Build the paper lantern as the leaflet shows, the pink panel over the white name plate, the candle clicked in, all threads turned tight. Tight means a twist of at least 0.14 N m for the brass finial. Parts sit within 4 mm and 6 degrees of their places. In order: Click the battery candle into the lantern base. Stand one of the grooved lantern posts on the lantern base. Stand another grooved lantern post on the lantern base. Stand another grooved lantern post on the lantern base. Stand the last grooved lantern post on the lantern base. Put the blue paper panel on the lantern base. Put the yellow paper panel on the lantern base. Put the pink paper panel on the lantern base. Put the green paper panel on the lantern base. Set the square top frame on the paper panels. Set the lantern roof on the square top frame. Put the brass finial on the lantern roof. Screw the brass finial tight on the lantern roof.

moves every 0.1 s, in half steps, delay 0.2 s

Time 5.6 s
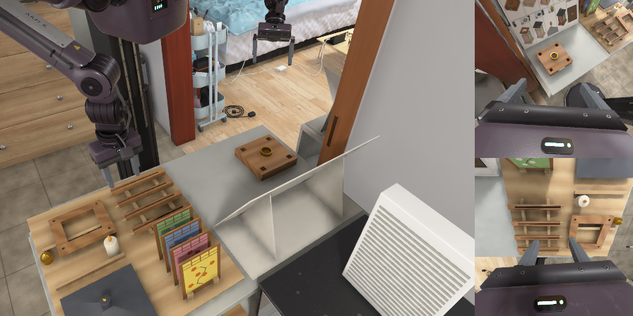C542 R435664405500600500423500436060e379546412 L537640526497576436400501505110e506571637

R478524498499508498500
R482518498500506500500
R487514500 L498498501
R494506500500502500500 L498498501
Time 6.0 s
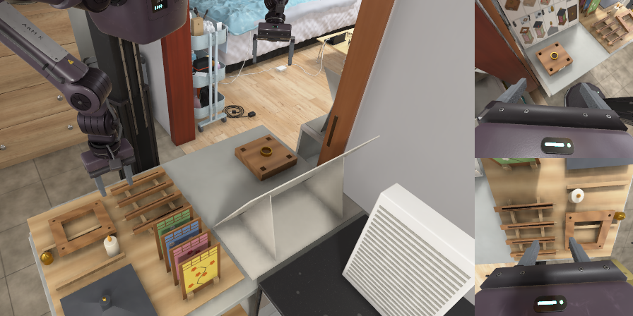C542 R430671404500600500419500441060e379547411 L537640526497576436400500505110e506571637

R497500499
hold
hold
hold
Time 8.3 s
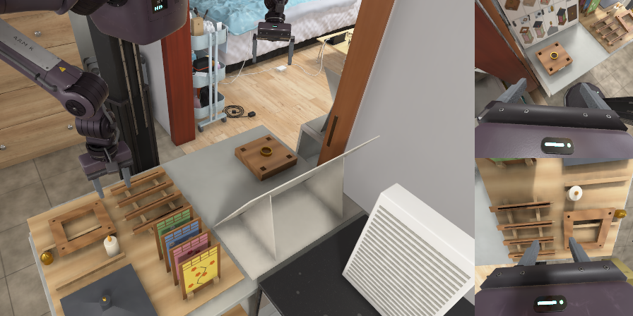C542 R429672404500600500418500442060e370558413 L536640526497577436400500505110e506571637

hold
Re491520504
hold
Re493518503
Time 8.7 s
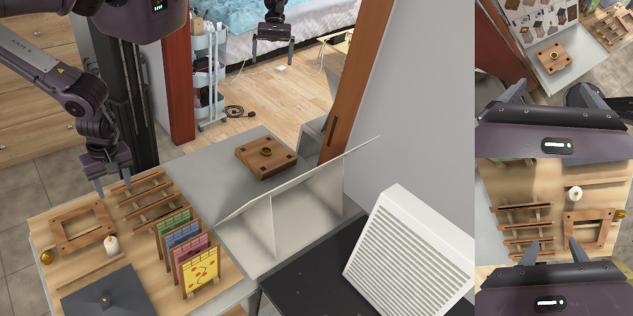C542 R429672404500600500418500442060e368561414 L536640526497577436400500505110e506571637

hold
Re493518503
Re491520504
R500498500e495520504 Le504496499
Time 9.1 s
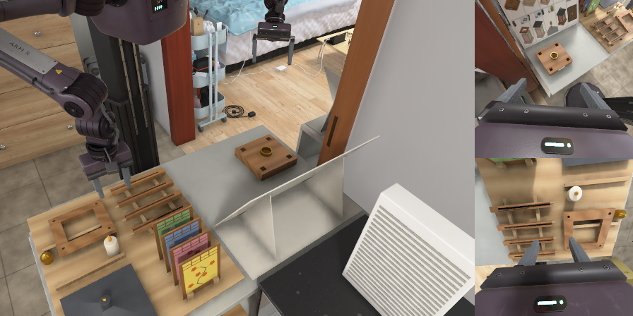C542 R429672404500600500418500442060e366565415 L536640526497577436400500505110e506571637

Re495518504 Le504494499
Re495518504
Re495518504 Le502502499
hold
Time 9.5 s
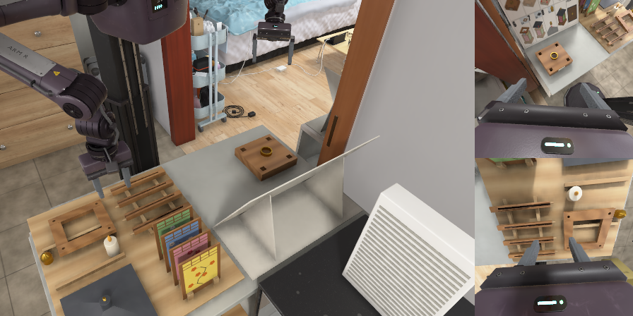C542 R429672404500600500418500442060e365569416 L536640526497576436400500505110e506571637

hold
hold
hold
R500500487
R499502468
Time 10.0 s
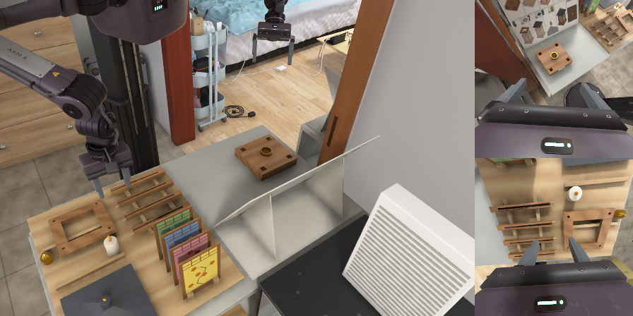C542 R429672404500600500418500442060e364571417 L536640526497576436400500505110e506571637

R500506444
R501510425
R501516416
R501522418
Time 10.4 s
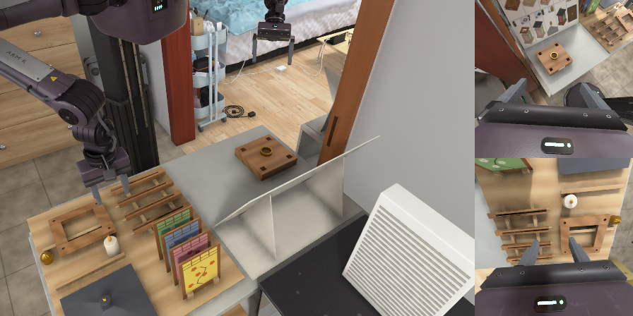C542 R429673397500600500418500442060e366571415 L536640526497576436400500505110e506571637

R499526436
R500526460
R497520482
R499514498
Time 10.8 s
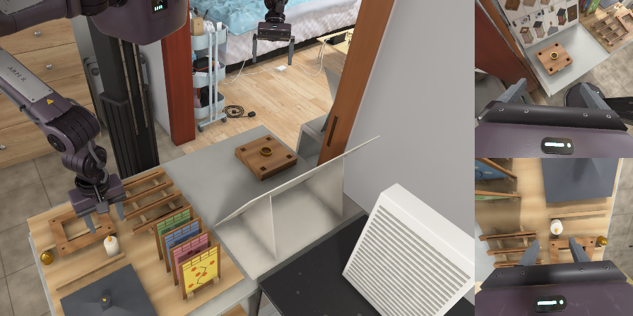C542 R430678379500600501418500442060e373572410 L537640526497577436400500505110e506571637

R499506503
R499500503
hold
hold
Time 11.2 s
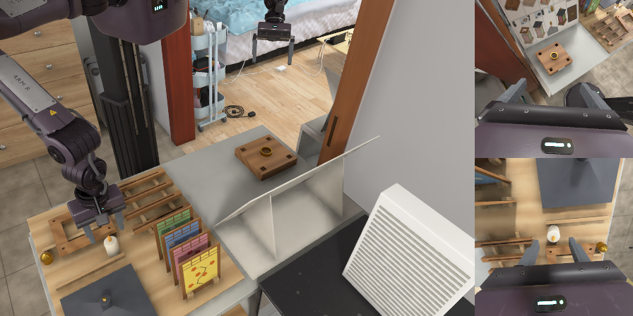C542 R430682377500600500418500442060e376572409 L536640526497577436400500505110e506571637

hold
R499508503
R499518503
R499532503
R499542503e529502487
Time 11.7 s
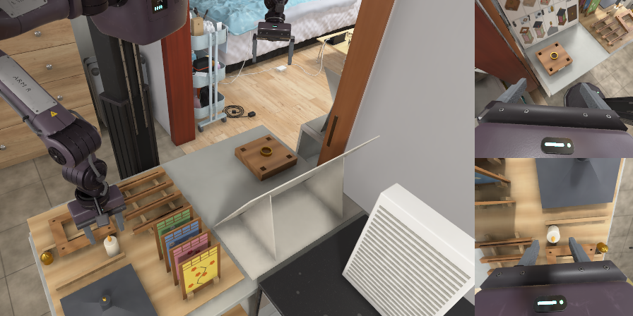C542 R430683377500600500418500442060e376572409 L536640526497576436400500505110e506571637

R499546503e531504486
R500542500500500500460e531508486
R498532501500500500460e524506491
R501518502497500499460
